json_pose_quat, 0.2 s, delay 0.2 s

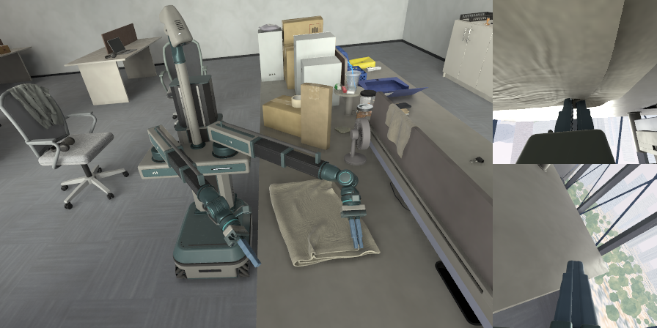R 830 356 102, 78 55 -30, 58 -45 67, 0. L 707 703 26, 79 1 -62, -3 100 -3, 5. Camera 1442 432 848, -84 -9 -53, -5 99 -10
{"right": {"position": [0.830, 0.356, 0.102], "rotation": [0.049, 0.616, 0.520, 0.590], "gripper": 0.000}, "left": {"position": [0.707, 0.703, 0.026], "rotation": [0.439, -0.021, 0.898, -0.005], "gripper": 0.005}}

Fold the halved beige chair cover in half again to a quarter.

{"right": {"rotation": [0.049, 0.616, 0.520, 0.589]}, "left": {"position": [0.709, 0.708, 0.046], "rotation": [0.481, -0.050, 0.874, -0.049], "gripper": 0.006}}
